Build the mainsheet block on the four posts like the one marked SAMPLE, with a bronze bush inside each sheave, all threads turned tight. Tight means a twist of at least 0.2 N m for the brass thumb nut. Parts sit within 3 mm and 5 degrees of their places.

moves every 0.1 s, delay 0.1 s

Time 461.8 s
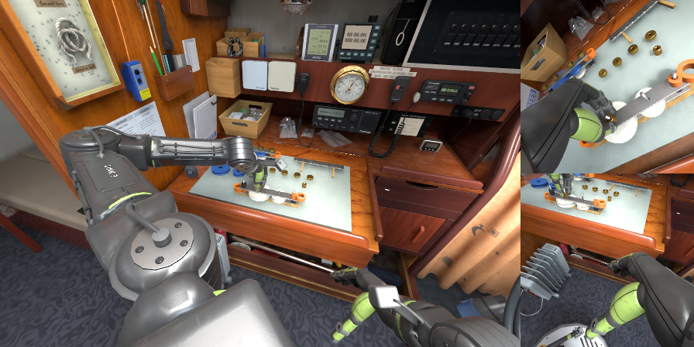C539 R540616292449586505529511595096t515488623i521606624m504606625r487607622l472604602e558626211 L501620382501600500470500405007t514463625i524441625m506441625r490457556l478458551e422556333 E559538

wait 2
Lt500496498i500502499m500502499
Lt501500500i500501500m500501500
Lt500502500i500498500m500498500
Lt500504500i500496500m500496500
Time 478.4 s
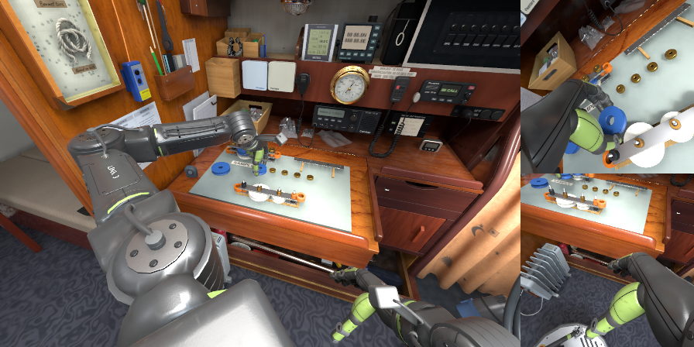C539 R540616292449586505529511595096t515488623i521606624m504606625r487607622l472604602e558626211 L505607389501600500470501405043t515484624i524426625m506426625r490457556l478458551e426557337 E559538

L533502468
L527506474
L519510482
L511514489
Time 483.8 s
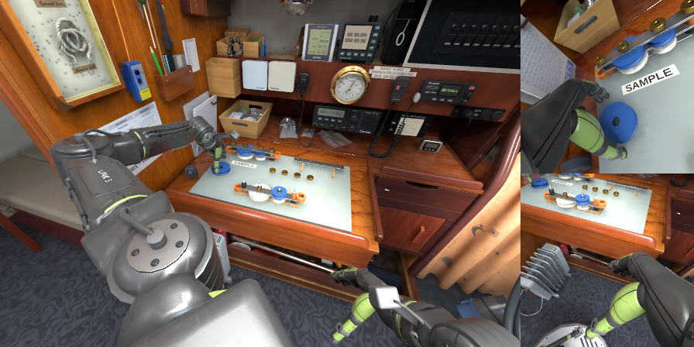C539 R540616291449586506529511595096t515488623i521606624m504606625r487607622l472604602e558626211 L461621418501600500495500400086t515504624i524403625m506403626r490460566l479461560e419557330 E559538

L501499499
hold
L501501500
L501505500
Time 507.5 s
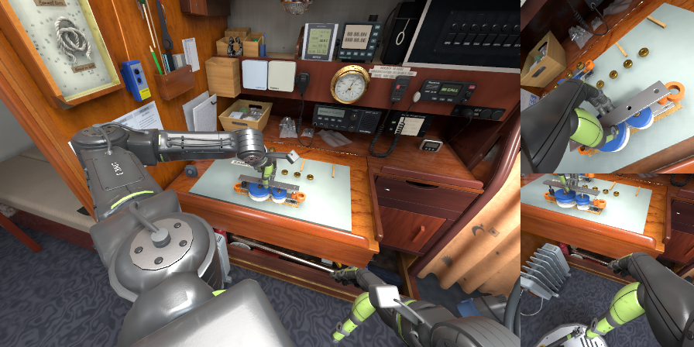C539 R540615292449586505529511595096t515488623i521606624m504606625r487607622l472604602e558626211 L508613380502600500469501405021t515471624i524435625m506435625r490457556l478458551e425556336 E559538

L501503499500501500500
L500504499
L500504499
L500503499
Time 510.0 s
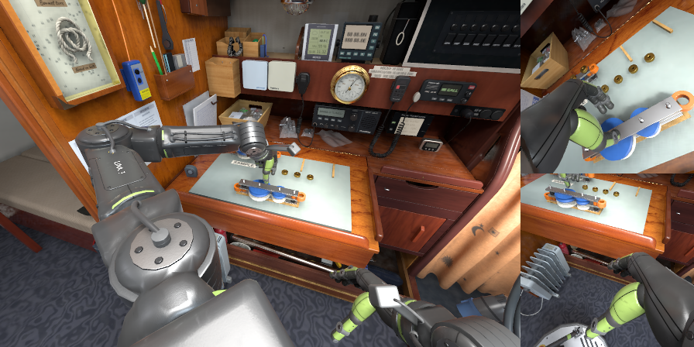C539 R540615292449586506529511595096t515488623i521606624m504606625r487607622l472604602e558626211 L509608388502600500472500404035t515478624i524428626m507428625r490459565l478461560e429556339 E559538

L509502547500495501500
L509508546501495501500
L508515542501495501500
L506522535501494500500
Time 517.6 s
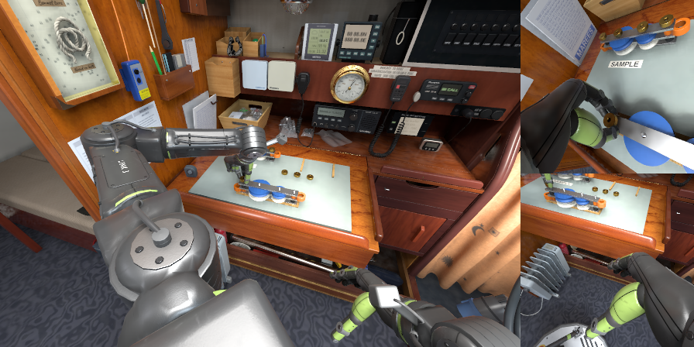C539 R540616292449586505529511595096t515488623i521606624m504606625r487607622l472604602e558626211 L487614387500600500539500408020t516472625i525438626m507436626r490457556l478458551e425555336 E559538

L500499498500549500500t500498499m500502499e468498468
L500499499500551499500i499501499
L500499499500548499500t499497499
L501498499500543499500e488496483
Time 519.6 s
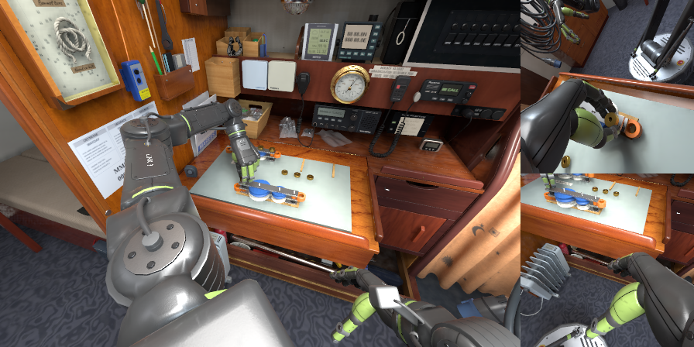C539 R540616291449586505529511595096t515488623i521606624m504606625r487607622l472604602e557626211 L487614387501600500442500582020t517472625i524437626m506438626r490459559l478460554e439557346 E559538

L499499498500449501500t500504500i500496500m500495500e461507473
L499499498500443500500t500506500i500492500m500493500r500500502l500500502
L499499498500442500500i500494500r500501504l500500503
L499499498500446500500t499501500r500501504
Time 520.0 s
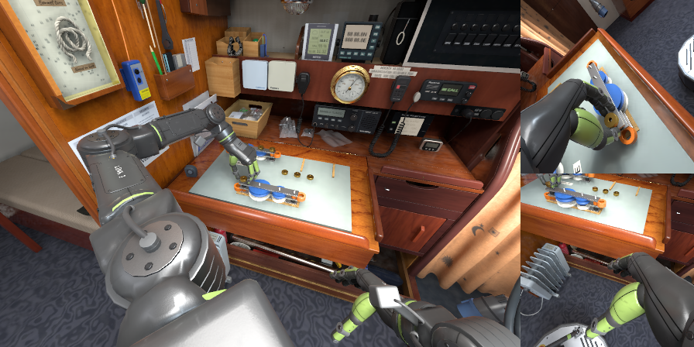C539 R540615291449586505529511595096t515488623i521606624m504606625r487607622l472604602e558626211 L487614387500600500401500516032t516477625i524430626m506431626r490459560l478460554e422559333 E559538

L501499499500451500500r500501504l500500503e475495472
L501499499501456500500r500499503
L501499499500460500500i500501500r500500502
L501499499500464500500r500500502l501500501e493486490
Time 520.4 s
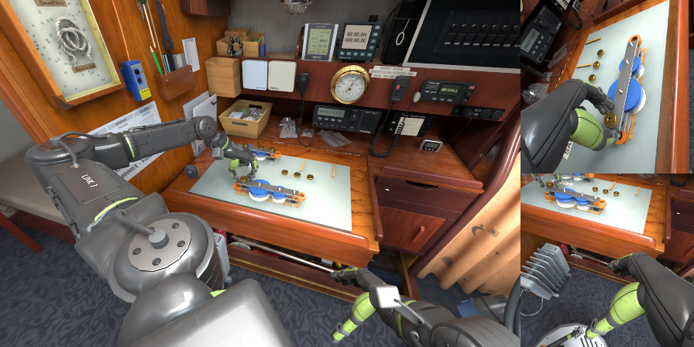C539 R540615292449586505529511595096t515488623i521606624m504606625r487607622l472604602e558626211 L487614387500600500413500452032t515477625i524430626m506430626r490459564l478460557e414554323 E559538

L501499499500468500500l501500501
L501499499500468500500
L501499499500467500500r500500501l500501501e500498501
L502500499500464500500
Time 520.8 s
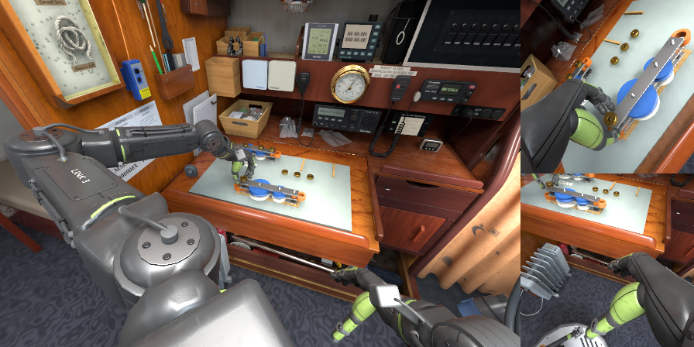C539 R540615292449586506529511595096t515488623i521606624m504606625r487607622l472604602e558626211 L487614386500600500445500417032t515477625i524430626m506430626r490460566l479460558e413551322 E559538

L502499500500460500500
L501499500500455500500t500494500i500507500m500506500l500500501
L501498500501449500500e525508529
L501499500501448500500t500494499i499506499
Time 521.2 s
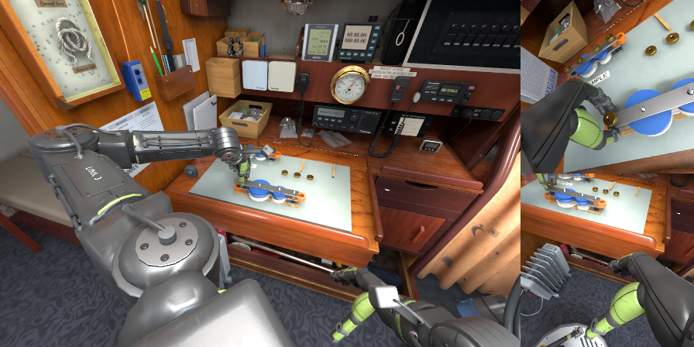C539 R540616292449586505529511595096t515488623i521606624m504606625r487607622l472604602e558626211 L488614386501600500507500400023t515473625i524435626m506434626r490460566l478461559e419553330 E559538

L501499500500453500500t500498499i499503499m500501499
L501499499499466501500t500494498i499505498m500503498r500500498l501500499
L500499499500483501500t501487496i499507497m500505497r500500497l501500497
Lt501485495i499509497m500507497
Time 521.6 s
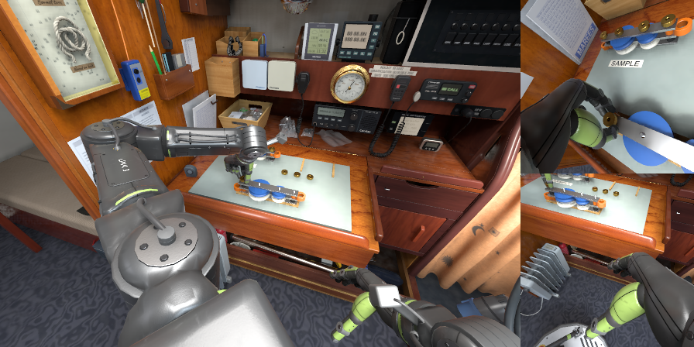C539 R540615291449586505529511595096t515488623i521606624m504606625r487607622l472604602e557626211 L488614386501600500554500416018t515470624i524438625m506435625r490460565l479461559e429555339 E559538

Lr500500497l501500497
Lm499507498r500500497l501500498
Ll500500498
L499498499499510500500r500500497l500500498
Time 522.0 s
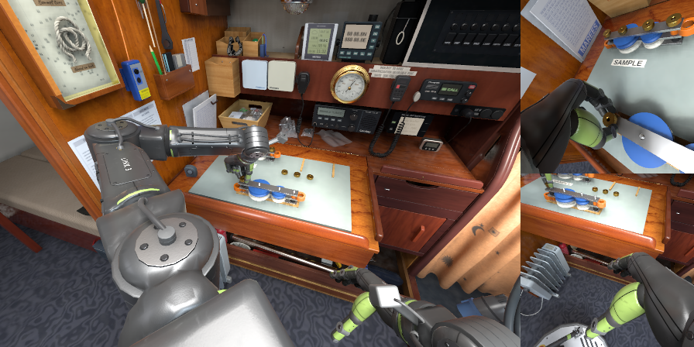C539 R540615292449586505529511595096t515488623i521606624m504606625r487607622l472604602e558626211 L488614387501600501554500416017t515469623i524439625m506435625r490460561l479460555e429555340 E559538

L498498499499526500500
L498498499500540500500t501486496r500500497l500499498e470496473
L498499499500550500500
L498499499500552500500e472496468
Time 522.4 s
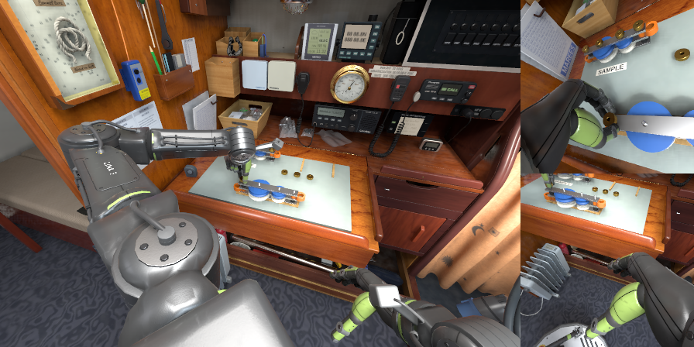C539 R540615292449586506529511595096t515488623i521606624m504606625r487607622l472604602e558626211 L488614387500600499505499400016t517469623i524439625m506436625r491460558l479460553e419553330 E559538

L499499499501549499500t498486496r499499499l500499498
L499499500501544499500
L499498501501539499500e494495490
L500498501501535499500r500499499l500499499
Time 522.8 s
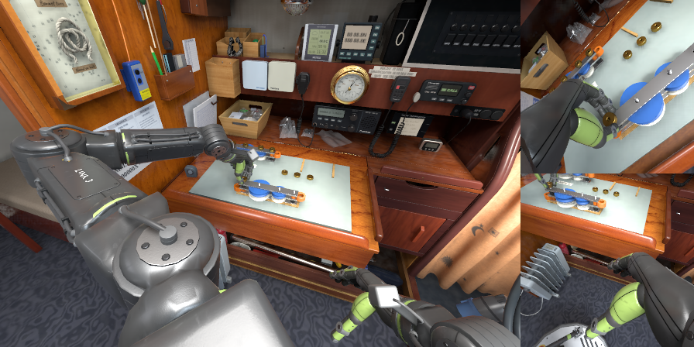C539 R540615292449586505529511595096t515488623i521606624m504606625r487607622l472604602e558626212 L487614387500600499443499418016t517469624i524439625m506436625r490459557l478459551e413550323 E559538

L500498501501532499500
L500498502501532500500e501509503
L500498502501533500500t498486496r500498499
L501499501500537499500
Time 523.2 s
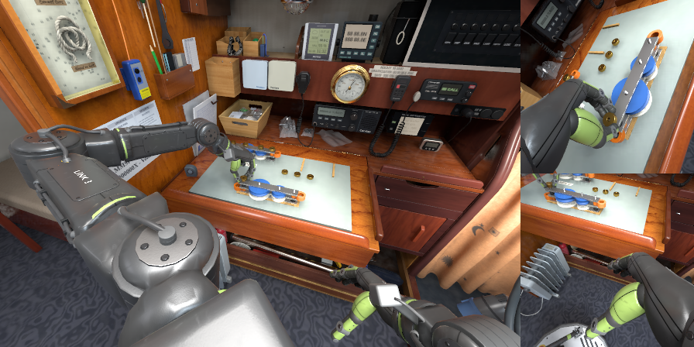C539 R540615292449586506529511595096t515488623i521606624m504606625r487607622l472604602e558626212 L487614387500600500412500453016t517469624i524439625m506436625r490458556l478458551e414553324 E559538

L501499501500541499500
L501498501501547499500
L502498501501553499500
L503498501501557499500
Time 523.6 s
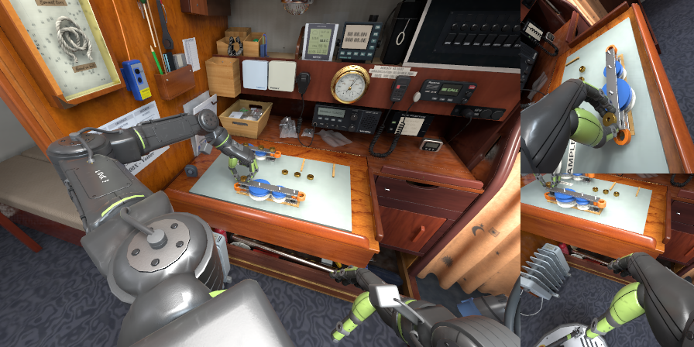C539 R540615292449586506529511595096t515488623i521606624m504606625r487607622l472604602e558626212 L487614387500600500402500518016t516469624i524439625m506436625r490457556l478458551e422557334 E559538

L503498501500559499500
L503498500500556500500
L504498499500549500500
L504498499500525499500t499493498i499503499m500503499
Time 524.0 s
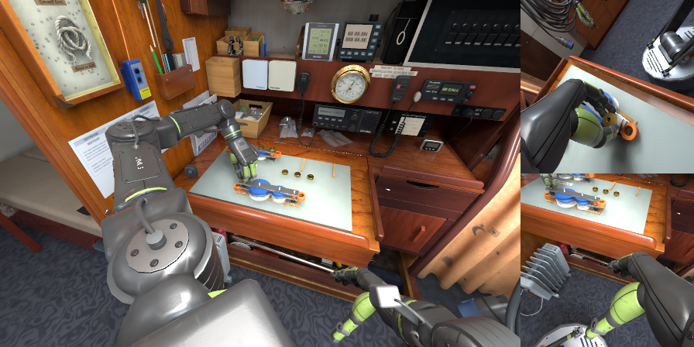C539 R540615291449586505529511595096t515488623i521606624m504606625r487607622l472604602e558626211 L487614387500600500444500583016t516469624i524439625m506436625r490457556l478458551e440557346 E559538

L503498500500491499500t500499500i500499500m500499500
L500498498500499500500t500502500i500498500m500497500
Lt500504500i500496500m500495500
Lt500504500i500495500m500496500
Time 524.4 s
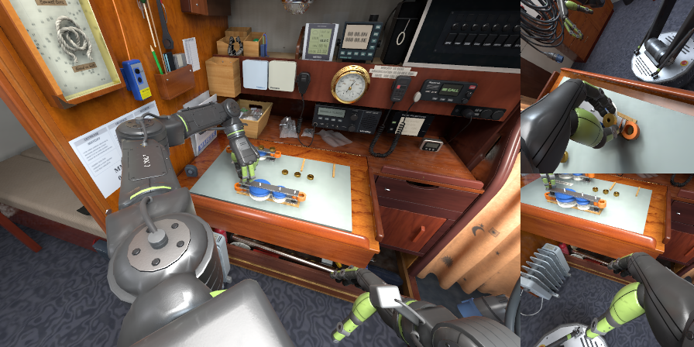C539 R540615291449586506529511595096t515488623i521606624m504606625r487607622l472604602e558626211 L487614386500600500448500585023t517473624i524437625m506434625r490457556l478458551e441557347 E559538

L501500500i500496500m500498500
hold
Lt499501500i500498500m500499500r500501504l500502503
Lt499503500i500496500m500497500l500501503
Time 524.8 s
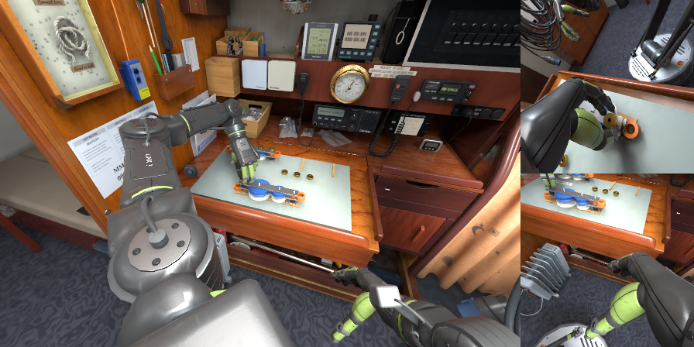C539 R540615291449586505529511595096t515488623i521606624m504606625r487607622l472604602e558626211 L487614387500600500448500585028t516475624i524433625m506431625r490457556l478458551e441557347 E559538

Lr500502507l501502506
L500498499t499503500m501498500l500500504
Lr500500503l500500503
Lr500500502l500500502
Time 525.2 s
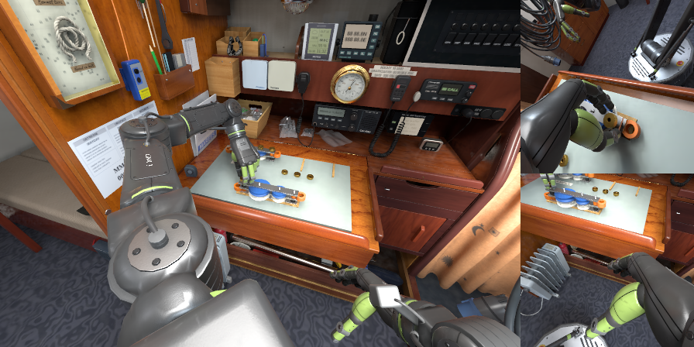C539 R540615291449586505529511595096t515488623i521606624m504606625r487607622l472604602e558626211 L487614387500600500448500585034t515478624i524429625m507428625r490459564l478460558e441557347 E559538

Li499499500r500500502
hold
Lr500500502l500500501
Lr500501501
hold
Ll501501501
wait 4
L500498498501495500500t500499500i500499500
L501498499501480500500t500494499i500501500m500502500l500500499
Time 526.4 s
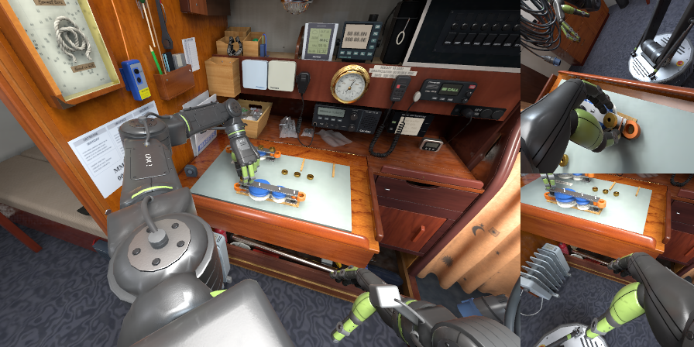C539 R540615291449586505529511595096t515488623i521606624m504606625r487607622l472604602e558626211 L487614387500600500447500585035t515478624i523428625m507428625r490460566l479461560e440556346 E559538

L501497499501464499500t500499500i500499500m500499500l500500501
L500498499501452499500t500494499i500502500m500503500r500499499l500500499
L500498499500446500500t500502500i500499500m500499500r500499500l500500501e461500468
L500498499500444500500t500495499i500502500m500503499r500500499l500500499
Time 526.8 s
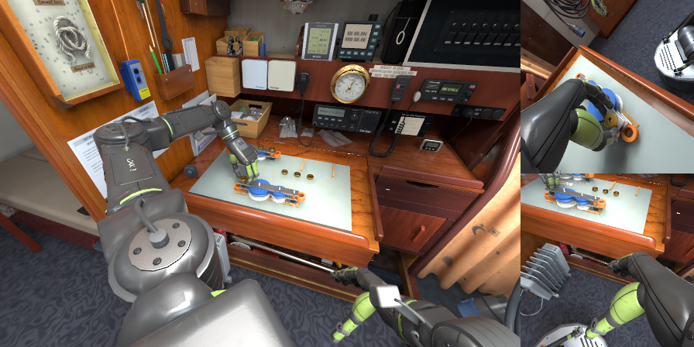C539 R540615291449586505529511595096t515488623i521606624m504606625r487607622l472604602e558626211 L487614387500600501410500543030t515474624i523428625m507430625r490460565l479461559e425556336 E559538

L500498499500446499500t500503501i500499501m500500501r499500500
L500498499501452499500t500498500i500501500m500501500e476492473
L501499499501457499500t500503501i500501501r500500501l500500501
L502499499500463499500i500502500
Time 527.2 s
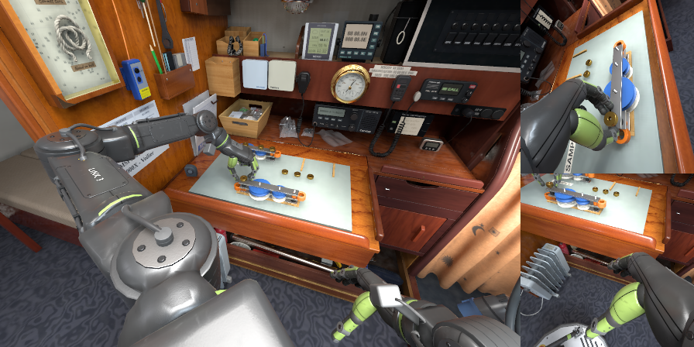C539 R540615292449586506529511595096t515488623i521606624m504606625r487607622l472604602e558626211 L487613387500600501405500470029t515474624i523429625m507430625r490460565l478461559e415552325 E559538

L501499499500467500500m500499500
L501499499500469500500e498485495
L501499498500470500500
L501499499500469500500
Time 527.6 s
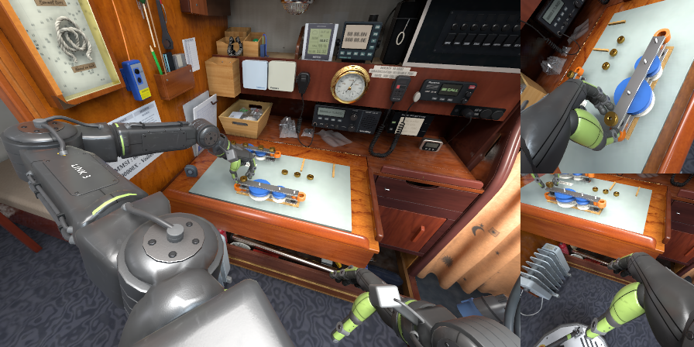C539 R540615292449586505529511595096t515488623i521606624m504606625r487607622l472604602e558626211 L487614387500600501430500429031t515476624i523430625m507430625r490460566l478461560e414546322 E559538

L500499499500467500500e504501505
L501499500500462500500
L501499500500457500500t500495500i500505500m500504501
L501499500500451500500e518513525
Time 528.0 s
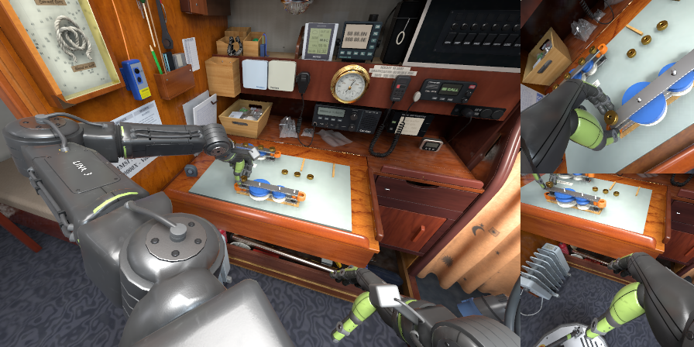C539 R540615292449586505529511595096t515488623i521606624m504606625r487607622l472604602e558626212 L487613386500600500474500403031t515476625i523430625m507430625r490460566l478461560e417547326 E559538

L501499500501447500500t500495500i500505500m500505500
L501499499501451500500t500499500i500501500m500501500
L501500499500467501500t500496499i500503499m500502499r500500499l501500499
L501499499499499501500t501489497i499505498m500505498r500500497l501500497
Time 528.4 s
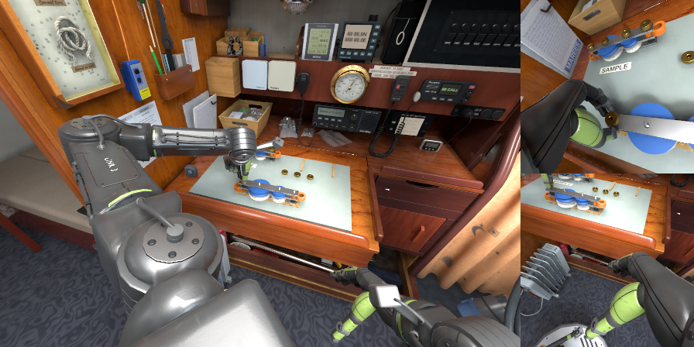C539 R540615292449586505529511595096t515488623i521606624m504606625r487607622l472604602e558626211 L487614386501600501543500409022t515471625i524434626m507434625r490460566l478461560e427552338 E559538

L500499499499529500500t501487496i499507498
L499499499500547500500t501489497m500505498r500500497l501500497e469490469
L499499499500553500500t501489497i500506499r500500497l501500497
L500499499500551500500t500487496i499508498m499505498
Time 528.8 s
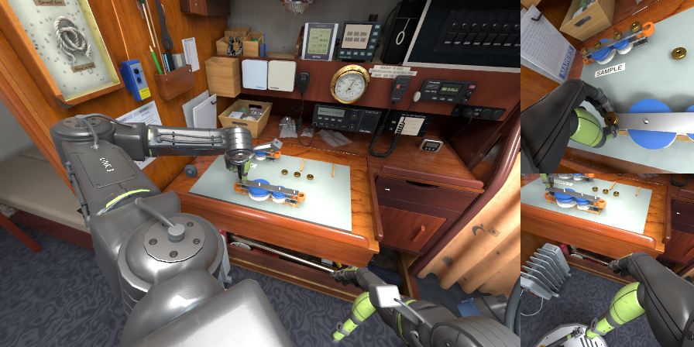C539 R540615292449586505529511595096t515488623i521606624m504606625r487607622l472604602e558626212 L487614386500600500500500400018t516468624i523435625m507436625r490460563l479461557e417548328 E559538

L500499499500545500500t500486496i499509498m499506498r500500497l500500498
L501499499500539499500m499507498r500500497l500500498e493493489
L501499500500534499500l500500498
L501498500501531499500r500499498l500499498
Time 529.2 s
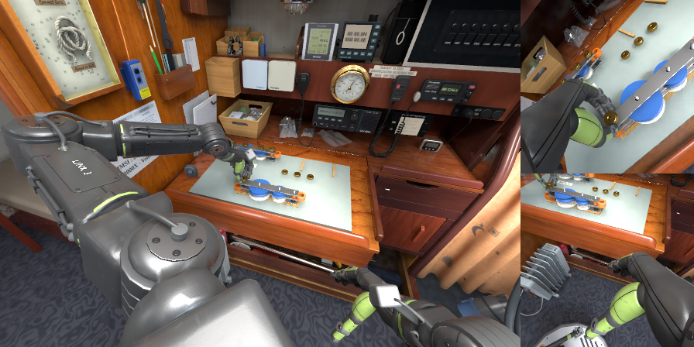C539 R540615292449586505529511595096t515488623i521606624m504606625r487607622l472604602e558626211 L487614386500600500440500420017t515468624i524436625m506436625r490460559l479461554e414545322 E559538

L501499500501530500500e500510502
L501499500500531500500
L501499499500535500500t500488496i499507498m501505498r499499499l500499499
L501499499500540500500t500489496
